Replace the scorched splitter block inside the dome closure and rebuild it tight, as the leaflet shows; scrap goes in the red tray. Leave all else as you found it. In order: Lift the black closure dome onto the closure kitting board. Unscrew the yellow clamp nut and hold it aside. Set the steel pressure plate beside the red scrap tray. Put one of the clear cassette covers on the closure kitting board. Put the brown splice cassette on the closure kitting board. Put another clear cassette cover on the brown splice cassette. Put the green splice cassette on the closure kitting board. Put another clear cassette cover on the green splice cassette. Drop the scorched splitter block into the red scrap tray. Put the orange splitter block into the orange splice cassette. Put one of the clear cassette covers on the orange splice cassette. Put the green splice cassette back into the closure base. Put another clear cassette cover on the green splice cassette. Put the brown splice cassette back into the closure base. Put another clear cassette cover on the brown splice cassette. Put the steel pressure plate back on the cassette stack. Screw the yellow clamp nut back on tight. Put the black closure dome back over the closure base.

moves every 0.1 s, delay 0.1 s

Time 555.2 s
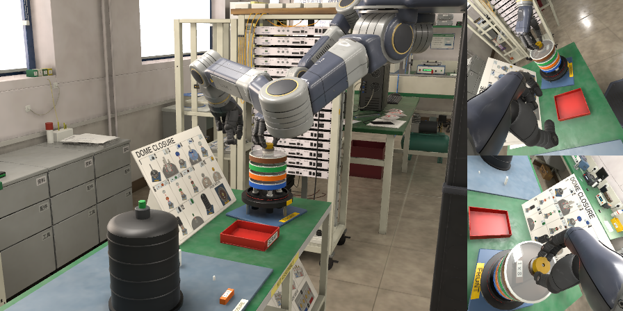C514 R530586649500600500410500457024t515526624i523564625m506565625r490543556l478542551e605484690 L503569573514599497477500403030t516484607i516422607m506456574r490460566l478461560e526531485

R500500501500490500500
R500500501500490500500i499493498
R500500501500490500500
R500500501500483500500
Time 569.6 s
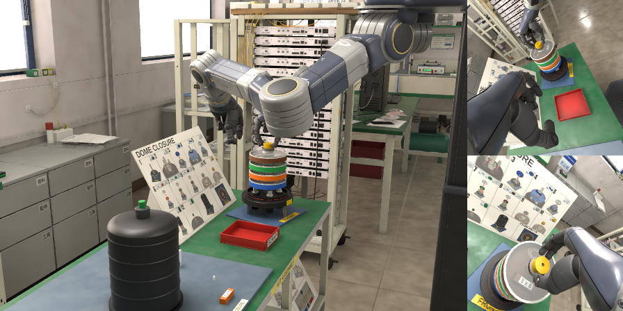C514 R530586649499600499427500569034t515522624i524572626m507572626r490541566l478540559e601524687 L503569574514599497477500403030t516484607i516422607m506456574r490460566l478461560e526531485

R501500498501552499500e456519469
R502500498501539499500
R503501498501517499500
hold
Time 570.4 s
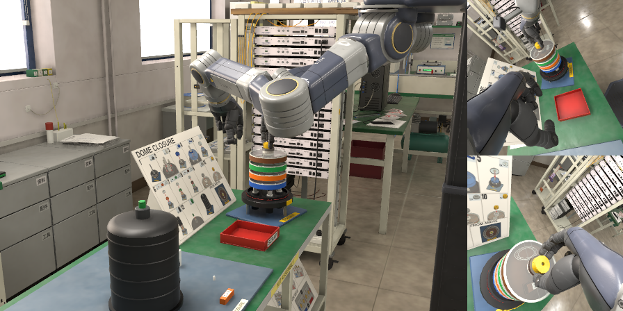C514 R530586649500600500484500599032t515523624i524570626m507570626r490541566l478540559e589531677 L504569574514599497477500403030t516484607i516422607m506456574r490460566l478461560e526531485

Rt500505500i500492499m500494499
Rt500501500i499496499m500498499
Rt501508498i499494498m500495498r500500499l501500499
Rt501514496i498492497m499493497r500500497l501500498
Rt501518495i499490497m499491497l501500497
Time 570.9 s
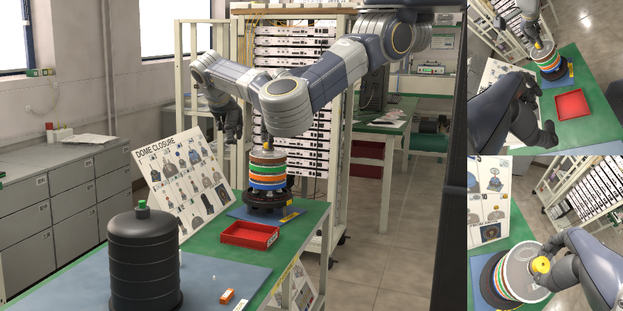C514 R530586649500600500484500599024t515526624i524565626m507566625r490541566l479540559e589531677 L503569574514599497477500403030t516484607i516422607m506456574r490460566l478461560e526531485

Rr500500497
Rt501516495r500500497l500500498e502507498
R501498500i498490497r500500497l500500498e506519493
Rr500500497l500501498e509527489
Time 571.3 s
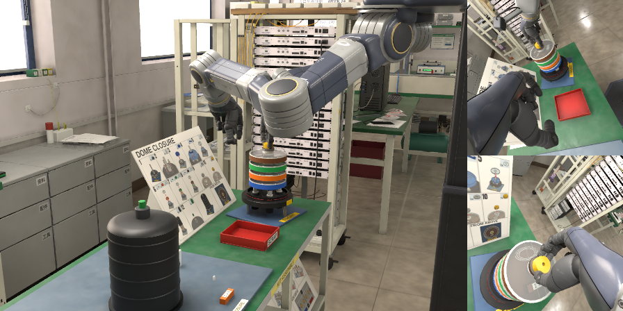C514 R530586649500600500484500599023t515528624i525565626m506566625r490541562l479540555e590535676 L503569574514599497477500403030t516484607i516422607m506456574r490460566l478461560e526531485

Re510528487
Rr500501497l500501498e509526486
R502499500500497500500e511522488
R501499500500478500500
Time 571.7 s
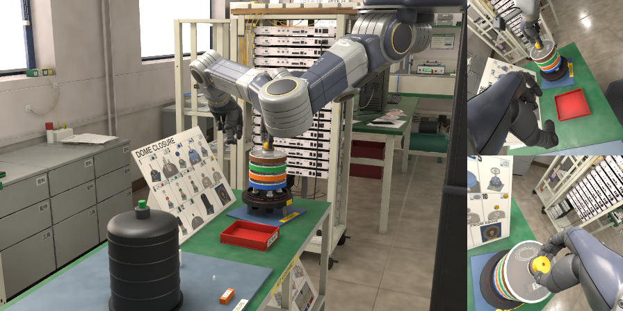C514 R530586649500600500483500599023t515527624i524565625m506566625r490541558l478541553e595546670 L503569574514599497477500403030t516484607i516422607m506456574r490460566l478461560e526531485

R501499500500458501500r500501498l500501498
R502499500500449501500e542483532
R502499500500447500500
R501499500500447500500e541470529
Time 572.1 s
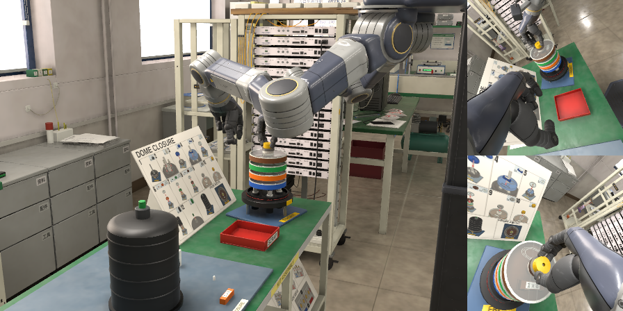C514 R530586649500600501429500570023t515527624i524564625m506565625r490542556l478542551e612540682 L504569574514599497477500403030t516484607i516422607m506456574r490460566l478461560e526531485

R501499499499448500500
R502499499499452499500e522459522
R502499499499456500500
R502499499499461500500
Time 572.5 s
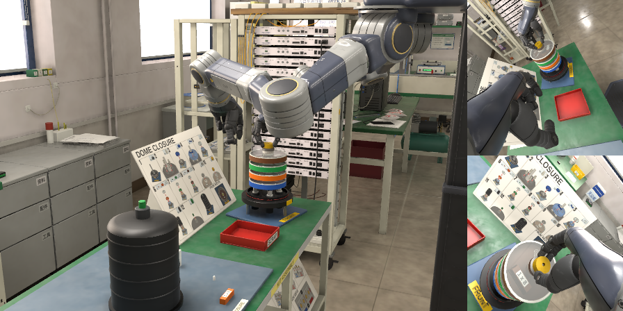C514 R530586649501600501400501501023t515527624i524564625m506565625r490542556l478542551e623523692 L503569574514599497477500403030t516484607i516422607m506456574r490460566l478461560e526531485

R502499500499466500500
R501499500499470500500
R501499500500470500500
R501499500500467500500
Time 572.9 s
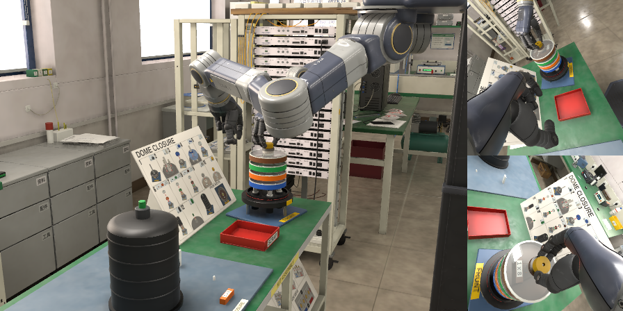C514 R530586649500600501412500452023t516527624i524564625m506565625r490542556l478542551e620514694 L503569574514599497477500403030t516484607i516422607m506456574r490460566l478461560e526531485

R501499500499464499500
R501499500499461499500e476516492
R501499500500455499500
R501499499500449499500e454502487
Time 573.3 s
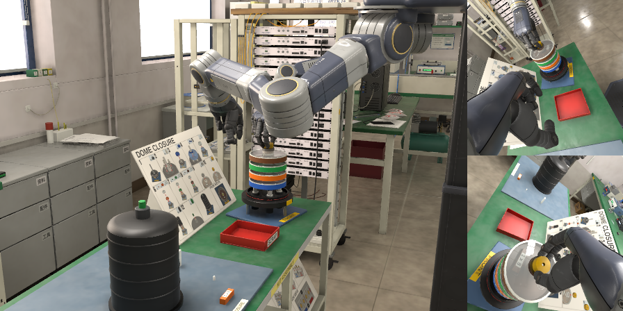C514 R530586649500600501453501412023t516527624i524565625m506565625r490542556l478542551e611521691 L503569574514599497477500403030t516484607i516422607m506456574r490460566l478461560e526531485

R501499499500447499500
R501499499500446500500e446493479
R501499499500446500500
R501498499500447499500t499516496r499501499e450489471
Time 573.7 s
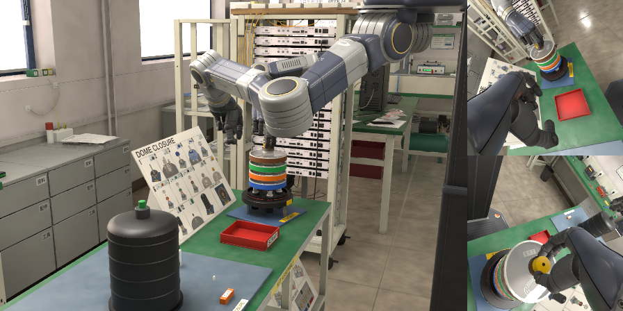C514 R530586649499600500531500405023t516527624i524564625m506565625r490542556l478542551e589518683 L503569574514599497477500403030t516484607i516422607m506456574r490460566l478461560e526531485

R501498499500447499500
R501499499501447500500e462488471
R501499499501447500500
R501498499501452500500
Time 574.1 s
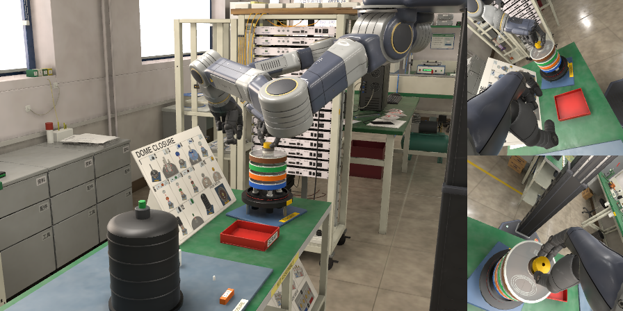C514 R530586649499600500590500457023t515527624i524564625m506565625r490543556l478542551e574514672 L503569574514599497477500403030t516484607i516422607m506456574r490460566l478461560e526531485

R501498499501471499500
hold
hold
Ri498492498m501493497
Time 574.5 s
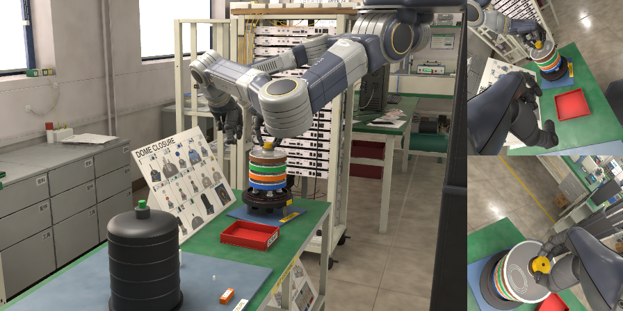C514 R530586649500600500600500491023t515527624i524564625m506565625r490543556l478542551e571513669 L503569574514599497477500403030t516484607i516422607m506456574r490460566l478461560e526531485

Rt499508498i499496499m500496499
Rt500499500i501500500m499500500
Rt500498500i500501500m499501500
Rt500497500i500503500m500503500
Rt500497500i500504500m500504500
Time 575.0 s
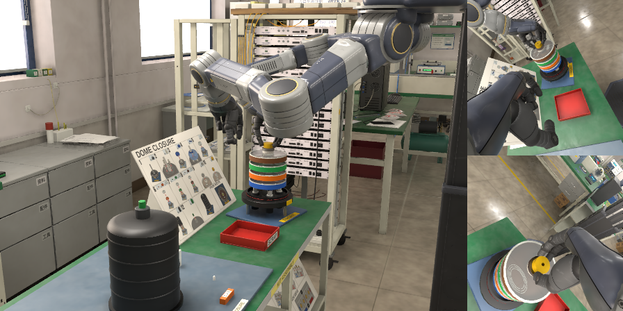C514 R530586649500600500600500491028t516524624i524567626m505567626r490543556l478542551e571512669 L503569574514599497477500403030t516484607i516422607m506456574r490460566l478461560e526531485

Rt500497500
Ri500503500m500502500r500499502l500499501
Rt500499500r500498506l501497503
R502500500500514501500i499501500m501501500r500499504l500499504e502500503
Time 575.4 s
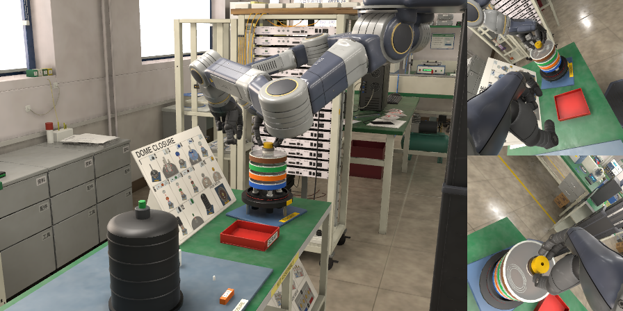C514 R530586649500600500600500491034t515522624i524571626m505571626r490541558l478541552e571512669 L503569573514599497477500403030t516484607i516422607m506456574r490460566l478461560e526531485

R502500501500536501500l500499503
R502500502500549500500t500501500r500499505l501499505e520511518
R502500501499552500500
R502499500500553501500r500499504l501500504e536510527
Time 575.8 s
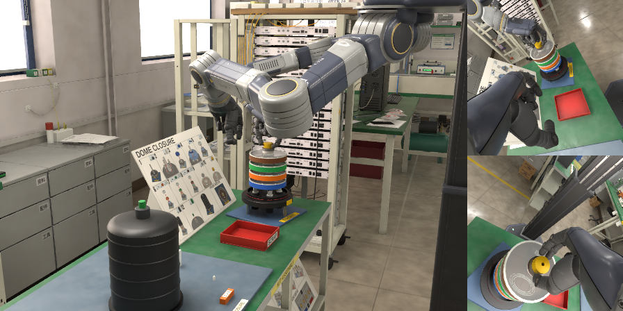C514 R530586649500600501573500432034t516522624i524571626m506572626r490540564l479539558e580516676 L503569574514599497477500403030t516484607i516422607m506456574r490460566l478461560e526531485

R502499500500553501500r500500502
R502499500499553501500e546508526
R502499500499553501500
R502500499500552500500
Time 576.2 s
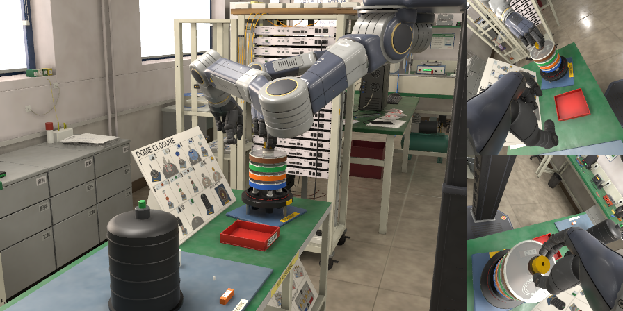C514 R530586649500600501500501400034t516523624i524571626m506572626r490540566l479539560e600520688 L504569574514599497477500403030t516484607i516422607m506456574r490460566l478461560e526531485

R501500499500552501500e547502514
R501499499500549501500
R501499499500544501500e527481510
R501499499500539501500e510457510
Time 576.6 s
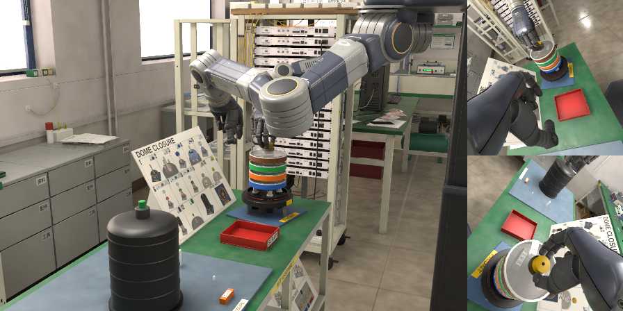C514 R530586649501600501432501426034t516523624i524571626m506572626r490540566l479539560e617516693 L504569574514599497477500403030t516484607i516422607m506456574r490460566l478461560e526531485

R501499499500531501500e494447506
R501500499500524500500
R501500499499521500500
R502499499499520500500
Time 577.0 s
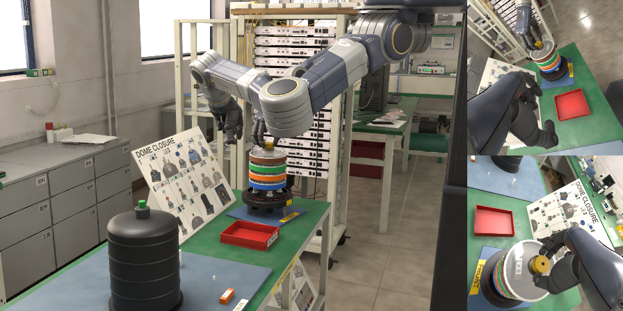C514 R530586649500600500409501459034t516523624i524571626m506572626r490540566l479539560e613498694 L503569574514599497477500403030t516484607i516422607m506456574r490460566l478461560e526531485

R502499498500519500500
R502500498500523500500
R501500500500531500500
R500499501501537501500e503548496
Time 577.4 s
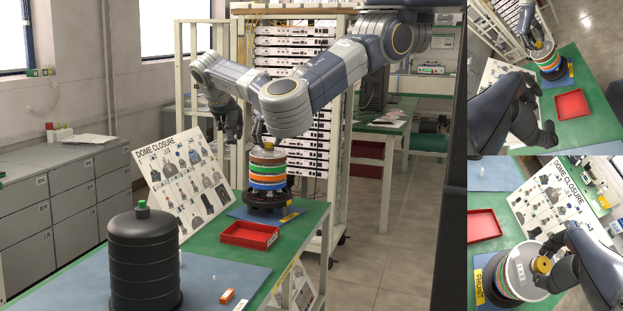C514 R531586649501600500400501495034t516523624i524571626m506572626r490540566l479539560e616507694 L504569574514599497477500403030t516484607i516422607m506456574r490460566l478461560e526531485

R500499501501543501500
R500499500500549500500e476543485
R500499499500553500500
R500500499501554500500e454532473
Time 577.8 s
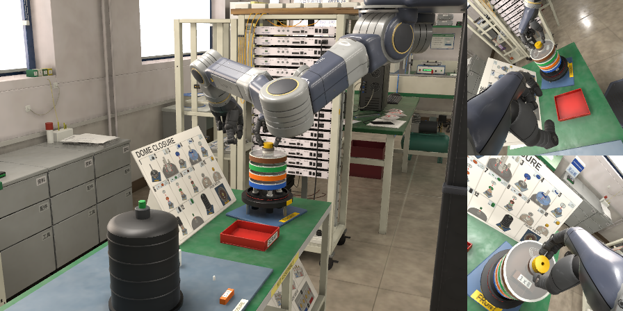C514 R530585649499600499422500562034t516523624i524571626m506572626r490540566l479539560e608526688 L504569574514599497477500403030t516484607i516422607m506456574r490460566l478461560e526531485

R501501499501553499500
R501500499501552499500e458524467
R503500499501537499500
R503500499501515499500
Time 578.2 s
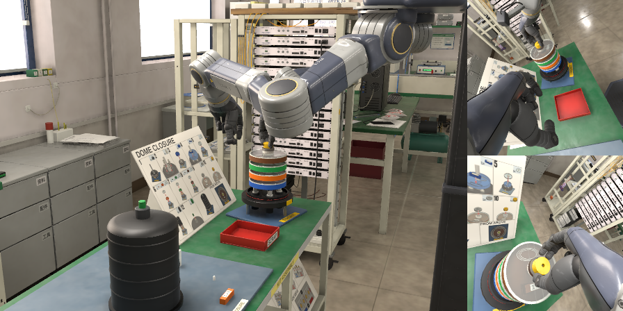C514 R530586649499600500482500598034t516523624i524571626m506572626r490540566l479539560e592536676 L503569573514599497477500403030t516484607i516422607m506456574r490460566l478461560e526531485

R503500500500503499500
hold
hold
hold
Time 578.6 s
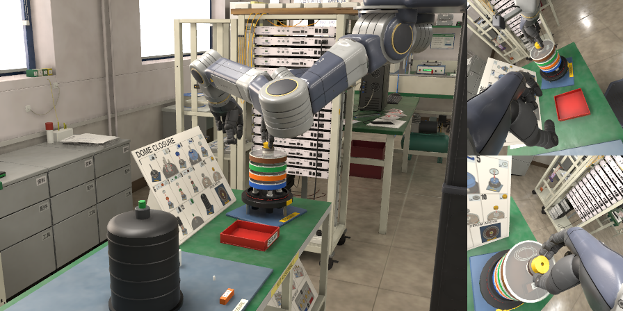C514 R530586649500600500485500599034t516523624i524571626m506572626r490540566l479539560e591536676 L504569574514599497477500403030t516484607i516422607m506456574r490460566l478461560e526531485

Rt499505500i500494499m500494499
hold
Rt500505500i500495500m500494500
Rt500499500i500501500m500495500
R501500500t501505499i500498500m500498499
Rt501512497i499495499m500496498r500500497l500500498
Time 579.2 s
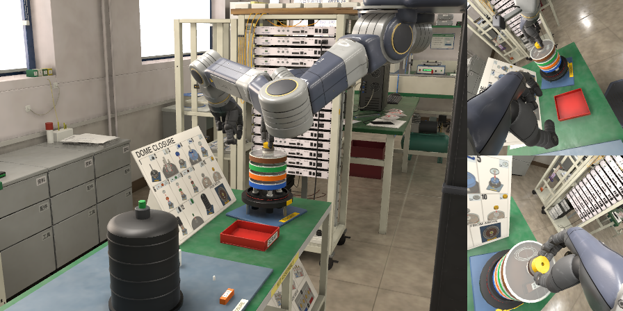C514 R530586649500600500484500599026t515525625i524567625m506565626r490540566l479539560e591536676 L503569574514599497477500403030t516484607i516422607m506456574r490460566l478461560e526531485

Rt501516496i499494498m500495497
Rt501512497i499496499m500496498r500500497l501500497
R501499500500494500500t501512497i499494498m500494498r500500497
R501500501500473500500l501501498e516488516
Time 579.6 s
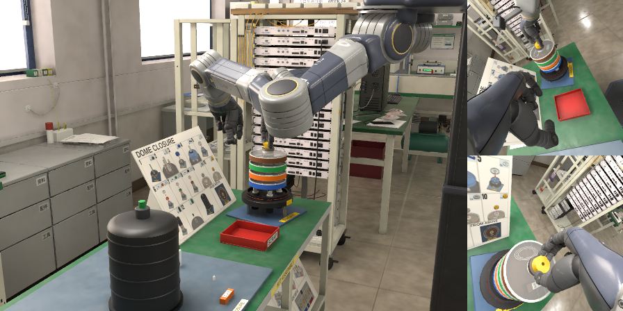C514 R530586649500600500481500598024t515527624i523567625m506566625r490540562l479539557e592536676 L503569573514599497477500403030t516484607i516422607m506456574r490460566l478461560e526531485

R500500501500455500500r500500497l500500498
R501500500500448500500t502513497i500494499l500500498e539473531
R501500500500447500500t502515496r500501497l500500498
R501500500499447500500t502517496i499493499m499493498l500501498e540464524
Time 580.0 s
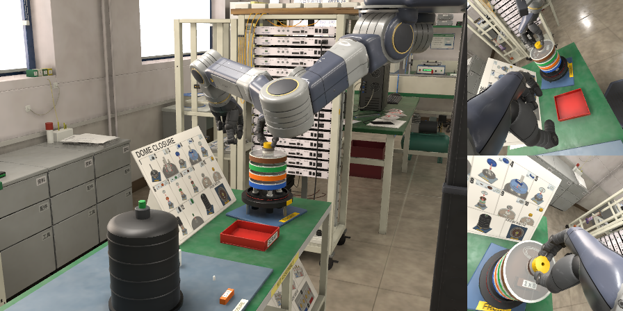C514 R530586649501600501419500559024t516527624i524566625m507565625r490540559l479540554e607525688 L504569574514599497477500403030t516484607i516422607m506456574r490460566l478461560e526531485

R501501499499449500500t501518495i499492498r500501498l500501498
R501501498499455500500r500501498l500501498e516457512
R502501498499460500500t500517495m500493497
R502501498499465500500r500501499l500501499
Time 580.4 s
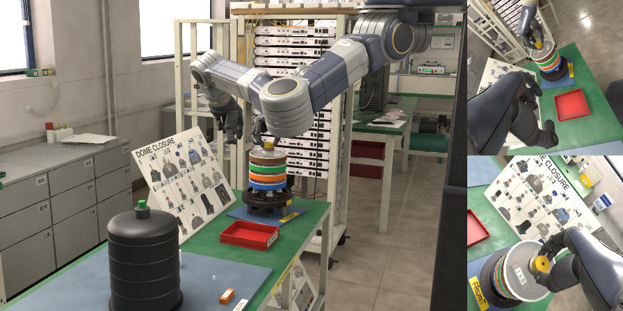C514 R530586649501600501400501492023t515528624i524567625m505565625r490541557l478541552e616505694 L504569574514599497477500403030t516484607i516422607m506456574r490460566l478461560e526531485

R501500499499474500500
R501500499499480500500e489476497
R501500499500482500500e499503500
R501500499500482500500
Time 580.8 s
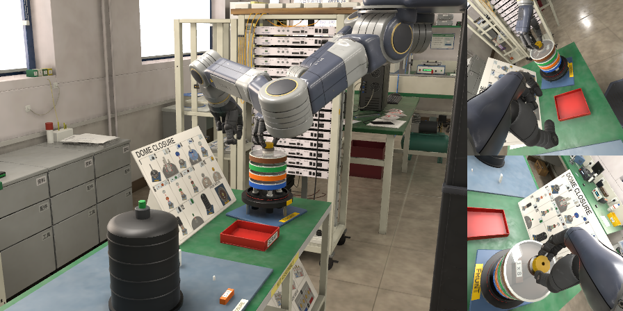C514 R530586649500600501409500459023t515528624i524566625m506565625r490542556l478542551e612495694 L503569574514599497477500403030t516484607i516422607m506456574r490460566l478461560e526531485

R501500499500480500500
R501500499500474500500
R501500499500467500500
R501500499500463500500e486529494
